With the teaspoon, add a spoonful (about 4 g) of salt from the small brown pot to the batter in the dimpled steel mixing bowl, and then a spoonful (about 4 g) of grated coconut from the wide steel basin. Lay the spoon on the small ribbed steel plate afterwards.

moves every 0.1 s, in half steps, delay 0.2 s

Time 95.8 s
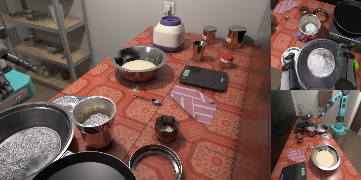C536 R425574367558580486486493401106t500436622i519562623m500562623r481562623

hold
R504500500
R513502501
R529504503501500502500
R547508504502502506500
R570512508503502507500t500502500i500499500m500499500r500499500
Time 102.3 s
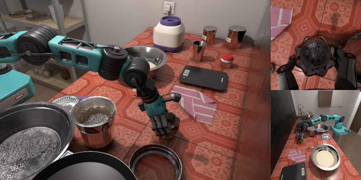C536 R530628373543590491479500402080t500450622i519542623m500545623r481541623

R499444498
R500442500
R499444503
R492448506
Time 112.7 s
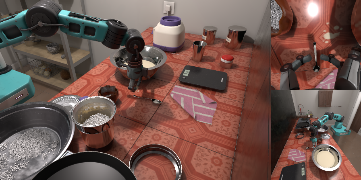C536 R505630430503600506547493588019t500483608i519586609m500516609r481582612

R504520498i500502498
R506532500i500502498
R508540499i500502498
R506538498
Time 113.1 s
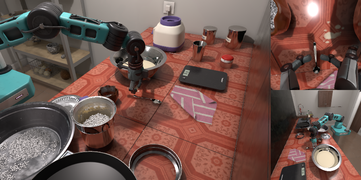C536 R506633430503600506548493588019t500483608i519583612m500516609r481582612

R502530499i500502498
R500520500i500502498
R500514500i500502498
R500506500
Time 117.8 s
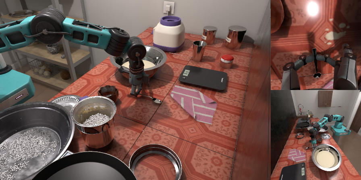C536 R507637429503600506548493588003t500489608i519570620m500507609r481570620

R500484500
R500490500
hold
hold
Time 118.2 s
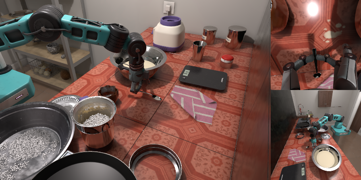C536 R507633429503600506548493588003t500489608i519570620m500507609r481570620

hold
R499496498500502500500
R498490494500508500500
R492482486503518501500
R488474481504526505500
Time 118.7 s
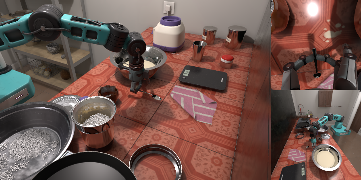C536 R507632429503600506549493587003t500489608i519570620m500507609r481570620

R485464480507536506500
R482458482509544507500
R478454488513548510500
R477452497518552512500
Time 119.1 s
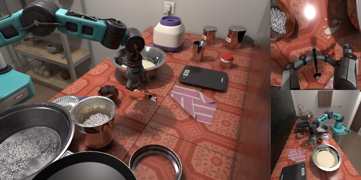C536 R504626425502600509567492574003t500489608i519570620m500507609r481570620

R477450501522554510500
R476452504524556510500
R477456507525556507500
R478462509526556506500
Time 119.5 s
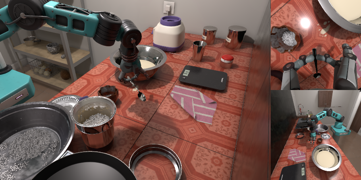C536 R499615425501597522590490541003t500489608i519570620m500507609r481570620

R478468514529556503500
R479476522530556500500
R478482526532554498500
R477486527531552496500
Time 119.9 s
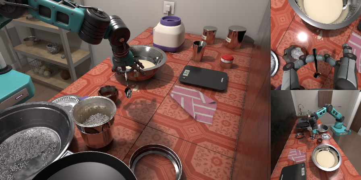C536 R495608428511591539599489499003t500489608i519570620m500507609r481570620

R471488525529554492500
R470490521528552490500
R468492517525546487500
R473496513519538488500
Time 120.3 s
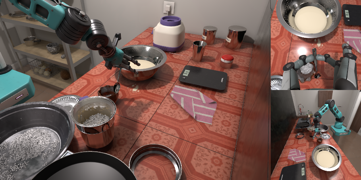C536 R489604434533580550590490458003t500489608i519570620m500507609r481570620

R479496511512526493500
R487498505507516495500
hold
R498500501502502499500
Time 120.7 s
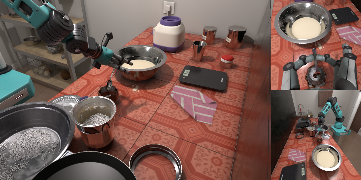C536 R484603436550571549576490436003t500489608i519570620m500507609r481570620

hold
hold
R500506500501498497500
R502514499507500495500
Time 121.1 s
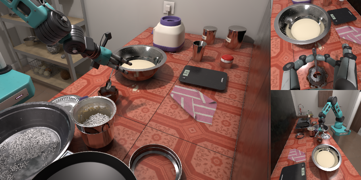C536 R484603436552570549574491434003t500489608i519570620m500507609r481570620

R500524496512500493500
R498530494515500489500
R498534494516500487500
R500534494515500489500
